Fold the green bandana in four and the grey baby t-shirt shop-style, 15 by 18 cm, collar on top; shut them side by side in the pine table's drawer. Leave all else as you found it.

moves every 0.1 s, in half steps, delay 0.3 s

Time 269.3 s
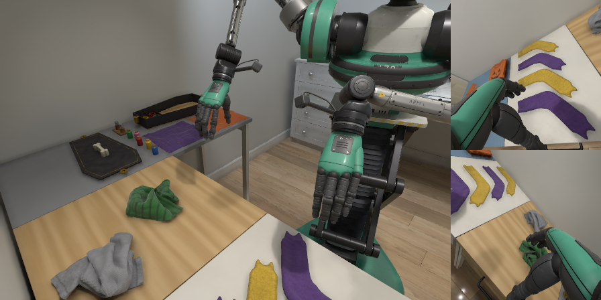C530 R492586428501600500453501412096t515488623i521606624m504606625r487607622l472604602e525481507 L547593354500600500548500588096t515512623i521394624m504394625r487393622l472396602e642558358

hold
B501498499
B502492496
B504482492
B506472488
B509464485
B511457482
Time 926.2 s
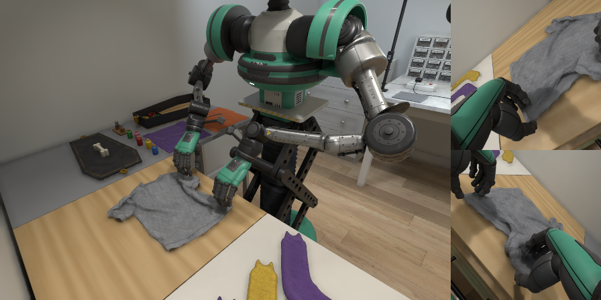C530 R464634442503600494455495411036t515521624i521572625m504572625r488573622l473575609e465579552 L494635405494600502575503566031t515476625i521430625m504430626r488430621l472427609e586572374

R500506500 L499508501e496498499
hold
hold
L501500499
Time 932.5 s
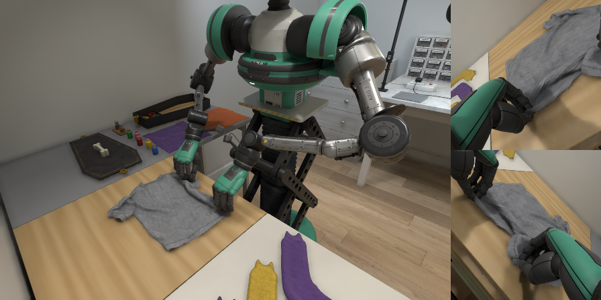C530 R463640439504600494455496411000t515543622i520556624m504555624r488553622l473554609e467582549 L491641403494600502575504566000t516457623i520443626m504445625r488450621l472448610e585573375

R497480517501502490500 L501492499504500496500i500512495
R496478518500504489500 L501492499506500497500
R495478523501506487500 L501492499507500496500
R492478526503506486500 L501492499507500496500
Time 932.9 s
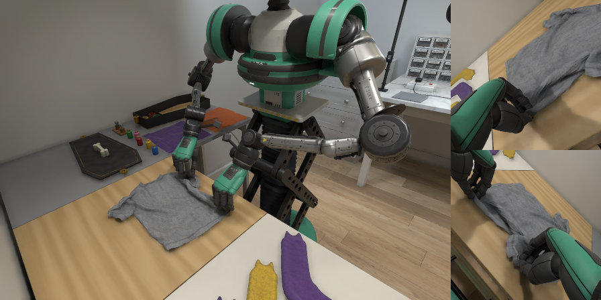C530 R463637442509600495455500411000t515543622i520556624m504555624r488553622l473554609e465579550 L492639403496600504575500566000t516457623i520443626m504445625r488450621l472448609e584573374

R490478524503506486500 L500492497506500494500
R488476519503506486500 L500494497507500496500
R485472507503508486500 L499494496508500494500
R482470502505510486500 L497492494510498490500
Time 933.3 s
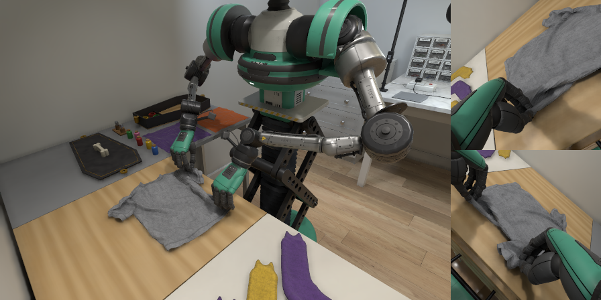C530 R462632447519598496451505413000t515543622i520556624m504555624r488553622l473554609e461572555 L492638403500600509575495566000t517457623i521443626m504445625r488450621l472448609e584571373

R479468496508510486500 L496490493510498490500
R479470493510510484500 L493490493513500490500e486486489
R477474492508512483500 L493492490513500490500
R477478489508512483500 L493490490511500489500
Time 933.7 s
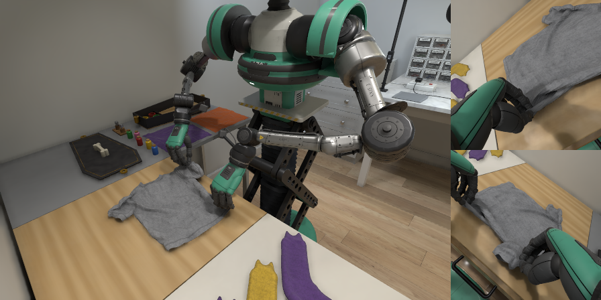C530 R459627448527596497448512416000t515543622i520556624m504555624r488553622l473554609e458569556 L492636403504599514574488566000t517457623i521443626m504445625r488450621l472448609e583570372

R474482486510512484500 L490490490513500487500
R473486482513512484500 L489490489514500489500
R474488481511510486500 L489494486514500489500
R477490480510508487500 L489496486511500489500
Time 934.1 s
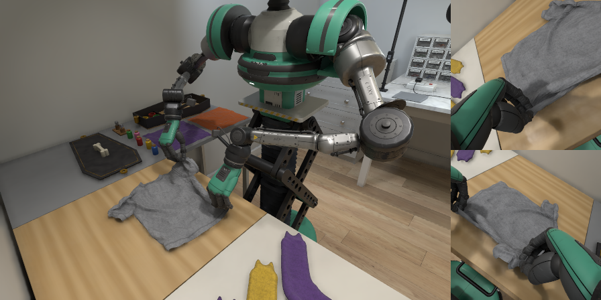C530 R455622446538593501443523421000t515543622i520556624m504555624r488553622l473554609e455569552 L491635401512597522573477564000t517457623i521443626m504445625r488450621l472448609e581568371

R483494486507508490500 L490496490508500491500
R489498489504506493500 L493496493506500494500
hold
L499498499501498499500
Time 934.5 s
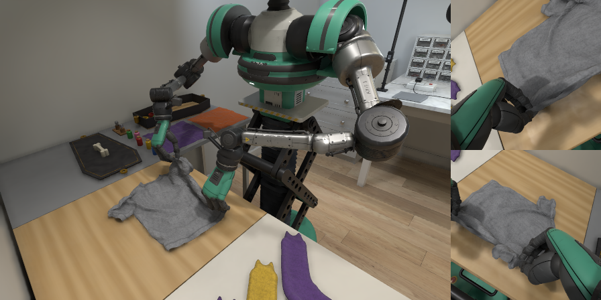C530 R450620443547588505441535427000t515543621i520556624m504555624r488553622l473554609e452573545 L488633399519593530571465562000t517457623i521443626m504445625r488450621l472448609e577567370

R500498500
hold
hold
hold
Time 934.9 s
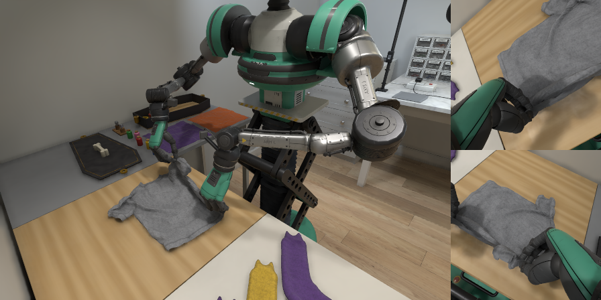C530 R449620442549587505441537429000t515543621i520556624m504555624r488553622l473554609e452574542 L488633398521592532570463561000t517457623i521443626m504445625r488450621l472448609e576567370

hold
hold
L501500499
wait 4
R497500497503500497500 L500500500501500499500
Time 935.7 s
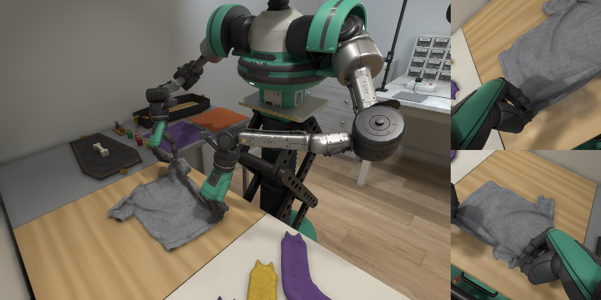C530 R449620442548587505441537429000t515543621i520556624m504555624r488553622l473554609e452574542 L488633398521592532570463561000t517457623i521443626m504445625r488450621l472448609e576567370

R493500493504502496500 L497500497503500497500
R487502487507502496500 L494500494506500494500
R483504483508502494500 L493500493508500491500
R479506479511502491500 L491502492510500490500
R477508478510504490500 L491502492508500489500
R477510478510504490500 L490502490510500487500
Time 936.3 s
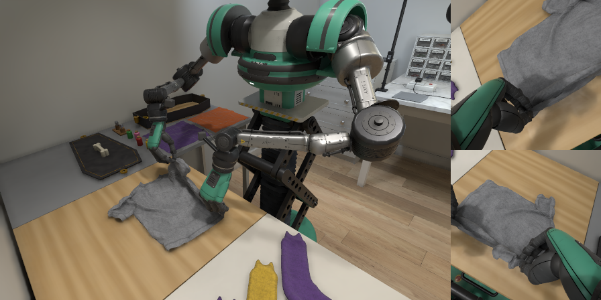C530 R448620441550586507441540430000t515543621i520556624m504555624r488553622l473554609e451575539 L488633398523591534569460561000t517457623i521443626m504445625r488450621l472448609e575567370

R479510479513504490500 L490502493511500489500
R479512479514504491500 L491502492511500489500
R479516479511502491500 L490504493510500487500
R480520480511502491500 L490506490510500487500
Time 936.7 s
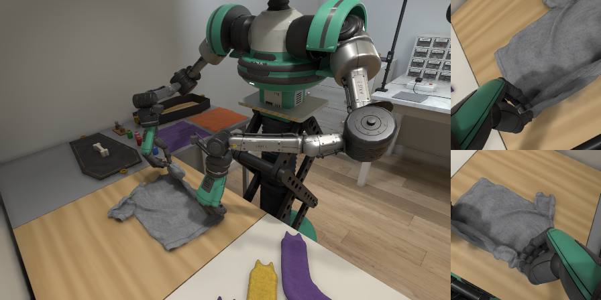C530 R444621436556582512443549434000t515543621i520556624m504555624r488553622l473554609e449578530 L486634396530587540565451558000t517457623i521443626m504445625r488450621l472448609e570567370

R480522480511502491500 L490506493510500487500
R481522482511502491500 L491506492510500487500
R484522485510502493500 L491506494510500487500
R487522487510500496500 L491506494508500489500
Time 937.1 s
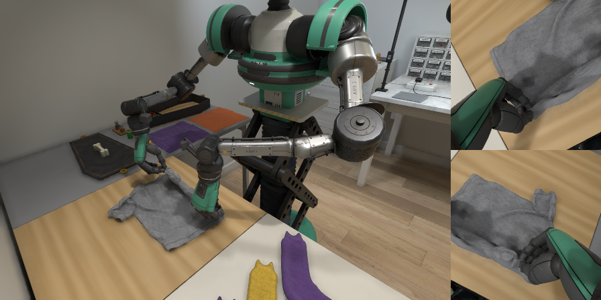C530 R440624432562577518445558440000t515543621i520556624m504555624r488553622l473554609e448579521 L484634395537580546560441554000t517457623i521443626m504445625r488450621l472448609e565567371

R489522489508500497500 L493506496507500490500
R489522489508498497500 L494506494507500490500
R490524490507498496500 L494506494507502490500
R493520493507498496500 L496506496507502490500
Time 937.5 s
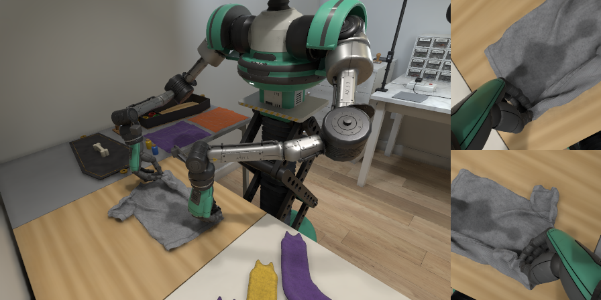C530 R437629429566571523448566445000t515543621i520556624m504555623r488553622l473554609e447579512 L483635394544573552555432549000t517457623i521443626m504445625r488450621l472448609e559568373

R494518494506500497500 L494506497507502493500
R497514497504498499500 L497504497506500494500
R497510497
R499504499503500500500t502511496 L500500500500500497500
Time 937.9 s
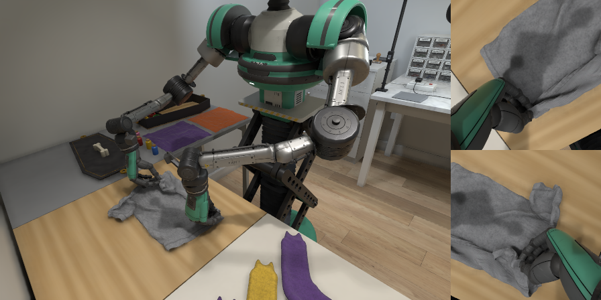C530 R435633427568568527451570448000t515543621i520556624m504555623r488553622l473554609e447579506 L482637393549567555550426545000t517457623i521443626m504445625r488450621l472448609e554568374

hold
R500500500500500500500i500491497m500498500
Rt502512496r500499500 L500500500
Rt502512495m501497499
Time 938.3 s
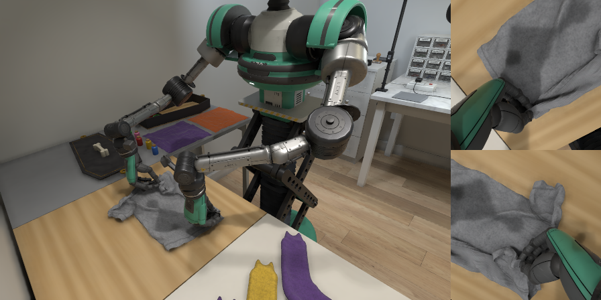C530 R434635427568567529452572450000t515544621i520556625m504555623r488553622l473554609e447579503 L481637393551564557548424543000t517457623i521443626m504445625r488450621l472448609e552568375

R501498501i499489496l500499500
Rt502512495m500496499r500499500
R500500500t501509496i500491497m500498499r500501500l499501500 Lt500489495i500510496m500503498r500498500l500498500
R499500499t501501500i500496499m499500500r500503500l499504500 Lt499496499i500505498m500501499r500496500l500496500
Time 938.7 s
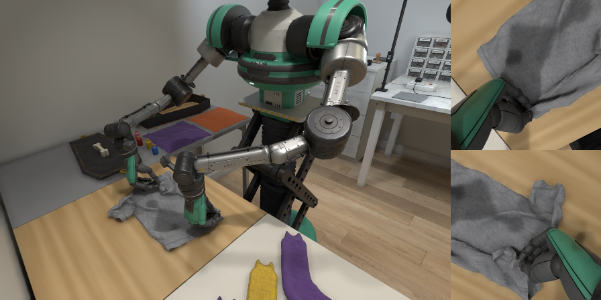C530 R434636427568567529452572450000t515544622i521557625m504555624r488552622l473554609e447579503 L481637393552564556548424543000t517457623i521443626m504445625r488450621l472448609e552568376

R499498499t500489502i500506500m500508501r500511500l500508500 L500498500t499509501i500496499m500493500r500492500l500488500
R500496500t500484502i500509500m500511501r500509499l500512500 L500496500t498513502i500493500m500491501r500492500
R500496500t500484502i500510500r500509500 Lt499514502i500492501m500492501r500490500l500494500
Rt500492500i500505500m500504500r500506500l500506500 Lt499507501i500496501l500496500
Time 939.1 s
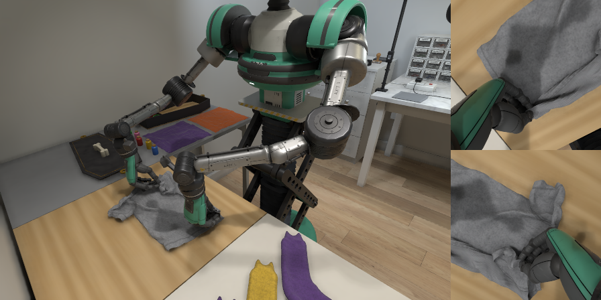C530 R434636427568567529452572450000t515543622i521556625m504555624r488554622l472556609e447579503 L481637393552564556548424543000t516458623i521443625m504445625r488447621l472445609e552568376

Rt500498500 Lt500501500m500499500
R499498499t500501500 L499498499
R496498496 L497498497
R493496493499500501500 L494498494499500501500
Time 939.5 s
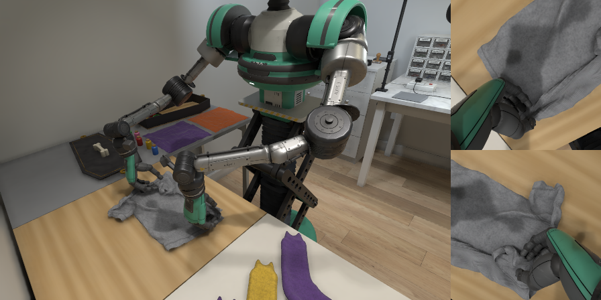C530 R434635427568567529452572450023t515527624i521566625m504565625r488566621l472567609e447579503 L481637393552564556548424543019t515471624i521436626m504436625r488436621l472435610e552568375

R491494492499498504500 L493496493497500503500
R489492489499498504500t500498500i500501500m500502500r500502500l500502500 L490494490t500501500r500499500l500499500
R487490487497498506500 L489492489496500504500t500502500i500498500m500498500r500498500l500498500e494488494
R487488485496498507500l500502500 L487490487496500507500
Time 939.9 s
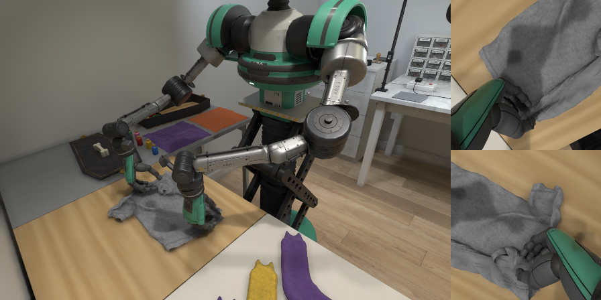C530 R433635426568567529451571449022t515528624i521566625m504565625r488566621l473567609e447578502 L481637392551565556548424544018t515470624i521436626m504436625r488436621l472434610e551568376

R487484482493496510500 L484486485492500511500
R487478479490494516500 L483482483487502516500
R483476478486492520500 L481478482483502517500
R483474478486490523500t500499500i500502500m500501500r500501500l500502500 L481478479482502519500t500501500l500499500
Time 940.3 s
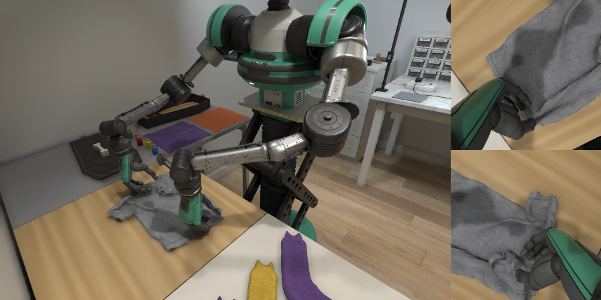C530 R430633423565571529449568447026t515526624i521567625m504567625r488568621l473570609e446577500 L478635389549568554551427546022t515471624i521435626m504435625r488434621l472433610e551566375

R483476475488490521500t500495500i500506500m500505500r500505500l500505500 L479478479482502521500t500504500i500496500m500496500r500496500l500496500
R484478473488492521500 L479478479482502521500
R484480473485494521500 L477480480482502521500
R483480478485496521500 L479482482480502523500
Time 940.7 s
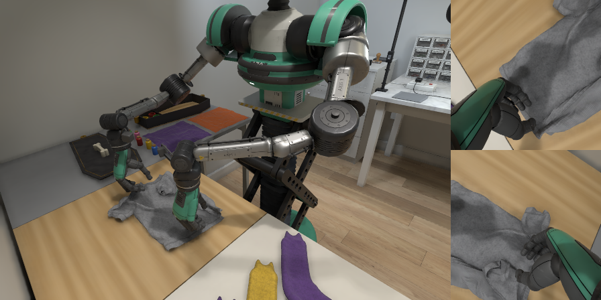C530 R426628418552581526444556438027t515526624i521568625m504568625r488569621l473571609e445576501 L474631385541580545560440553023t515472624i521434626m504434625r488434621l472432610e553564373

R483482478485496521500 L479482482480502523500
R484484476486494523500 L479482482480504523500
R484486476486494523500 L477484480483502520500
R486488478488496519500 L480488483485502519500
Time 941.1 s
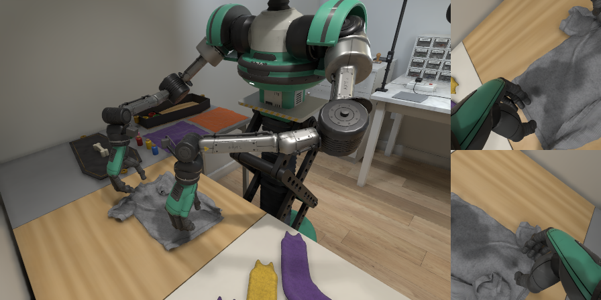C530 R422625413539590519440541431036t515522624i521573625m504572625r488573621l473575609e444576502 L469628381528590533569457559030t515475624i521430626m504430625r488430621l472429610e557563370

R488492483489496514500 L484492487487502516500
R493494487493498510500 L489494492490502510500
R496496493496498507500 L493496496494500506500
hold
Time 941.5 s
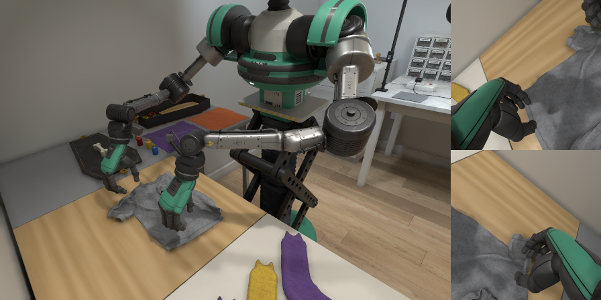C530 R419622408525596512437525426036t515522624i521573625m504572625r488573621l473575609e444576503 L464625377515596522575474561030t515476624i521430626m504430625r488430621l472429610e559562369

hold
hold
R507498507 L507498504499500501500t500501500i500499500m500499500r500499500l501498500
R517498514501500499500 L513500510
R530498521e498502525 L520500517499500504500e524498493
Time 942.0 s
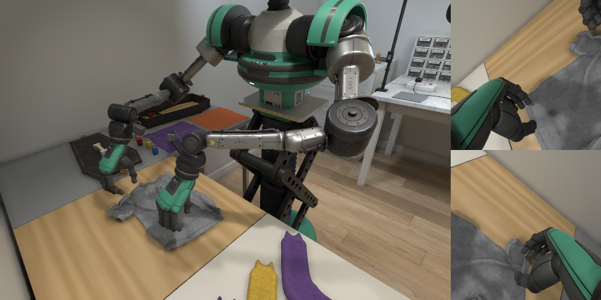C530 R418622406521597509438521425036t515522624i521573625m504572625r488573621l473575609e444576503 L462625376512598519576479562030t515476624i521430626m504430625r488430621l472429610e560563369

R540498528503502497500 L527500521497502506500
R547498535503502497500 L533500526496502507500
R551498536504502496500 L537502531496502507500
R551498536 L537504531496500507500
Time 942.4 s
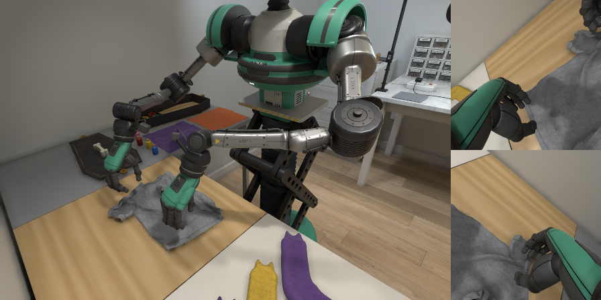C530 R422622409521597510438521425036t515522624i521573625m504572625r488573621l473575609e444576506 L465625378510598518576481562032t515476624i521429626m504430626r488429621l473427610e562563369

R549498536504500496500 L534504528494500509500
R547498535504500496500 L533506526494500509500
R546500533504502496500 L531506525496502507500
R544502532504502496500 L527506524497502506500
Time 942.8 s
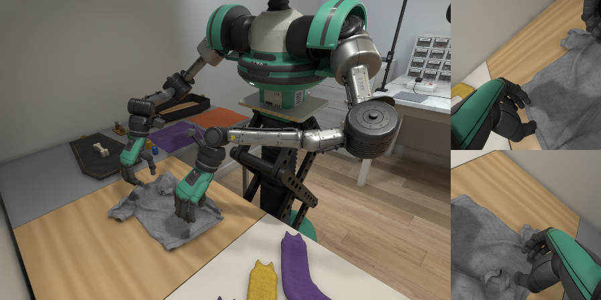C530 R432621417523597511437524426036t515522624i521573625m504572625r488573621l473575609e445578513 L472625383504599514577488562032t515476624i521429626m504430626r488429621l473427610e570563368

R543504531 L527506524496500504500
R543508531504500496500 L527508524496500504500
R543514533506500497500 L527510524497500503500e518500501
R540518531506502497500 L524512521497500503500
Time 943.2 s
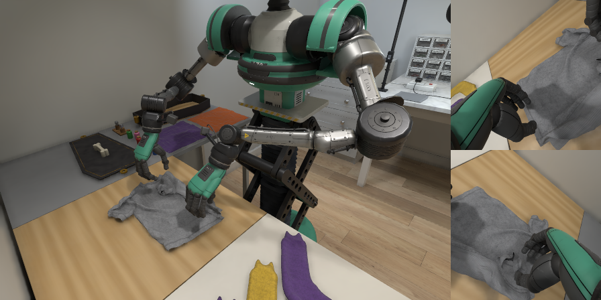C530 R442622424526596514437528428036t515522624i521573625m504572625r488573621l473575609e447579521 L478626389499599511578494562032t515476624i521429626m504429626r488429621l473427610e578565368

R537518528504502496500 L521512518497500503500
R531520522 L517516517497500503500
R523522517504500496500 L513514513499500504500
R511520508 L507516507497500503500
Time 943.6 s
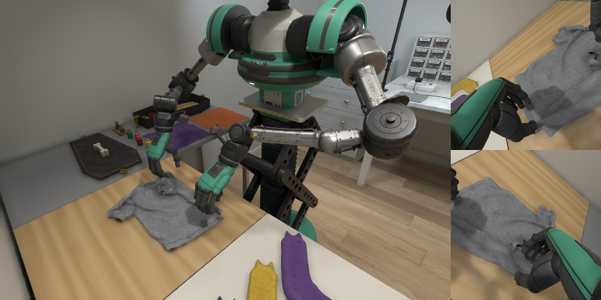C530 R449624430528595516437531429036t515522624i521573625m504572625r488573621l473575609e448579525 L483628392497600508578497562032t515476624i521429626m504429626r488429621l473427610e581565369

R504520504 L504516501
R501520501 L500518500
R501522501 L500518500
R501522501 L501520501
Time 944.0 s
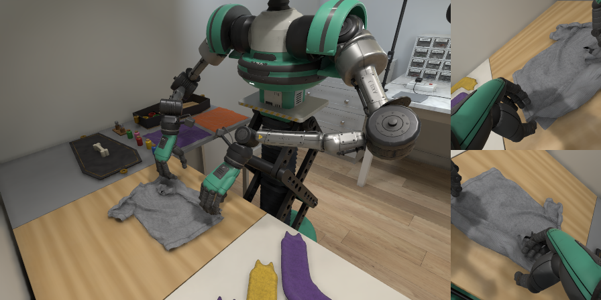C530 R453628433530594518437534430036t515522624i521573625m504572625r488573621l473575609e450580527 L485632395495600507578500562032t515476624i521429626m504429626r488429621l473427610e584567370

R500522500 L501520501
R500520500 L500520500
R500518500 L500516500
R501514501 L500512500
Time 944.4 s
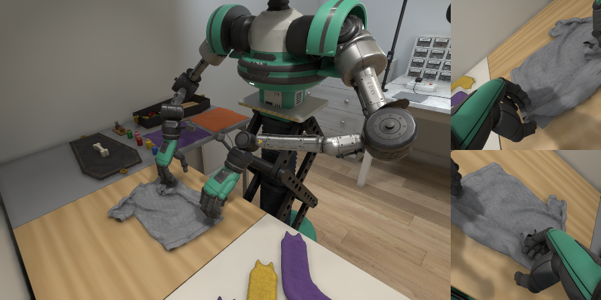C530 R454633433530593518437534430036t515522624i521573625m504572625r488573621l473575609e451581528 L485636395495600507578500562032t515476624i521429626m504429626r488429621l473427610e583568371

R501510501 L500510500
hold
R500502500
hold
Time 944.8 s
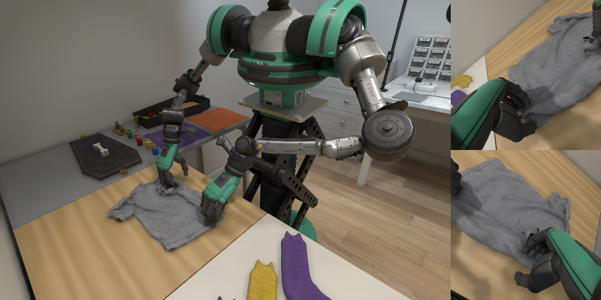C530 R454636433530593518437534430036t515522624i521573625m504572625r488573621l473575609e452582528 L485639395495600507578500562032t515476624i521429626m504429626r488429621l473427610e583570372

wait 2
L496498501t500497500i500504500m500503500r500502500l500502500
L494498503t501496499i500503499m500502499r500506500l500507500
L492498503t501490498i500506498m500503499
L493498502t500497500i500505500m500505500r500503500l500502500
L494498500t500499501i500503501r500504500l500504500
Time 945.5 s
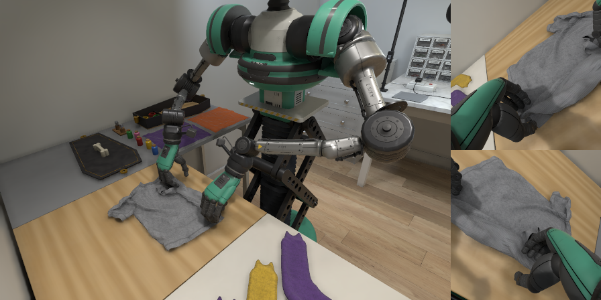C530 R454637433530594518437534430036t515522624i521573625m504572625r488573621l473575609e452582528 L485639395495600507578500562031t515476624i521430626m504430626r488430621l473427610e583570372

L497500500t500500501i500502500m500504500r500504500
Lt500497501i500503500m500504500
Lt500498500m500501500r500505500l500505500
L500500500t500493498i500505499m500502499r500505500l500505500
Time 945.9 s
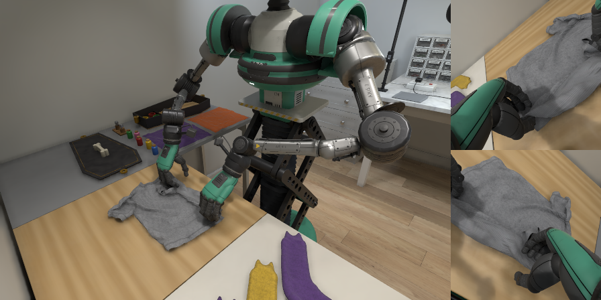C530 R454637433530594518437534430036t515522624i521573625m504572625r488573621l473575609e452582528 L483639395495600507578500562019t515470624i521436626m504436625r488436621l473435610e582570372

Lt500496500i500503500m500504500r500502500l500502500
Lt500495499i500502500m500501500r500502500l500502500
Lt501490497i499505499m500502500r500502500
Lt502482493i499510496m501505498r500504500l500504500
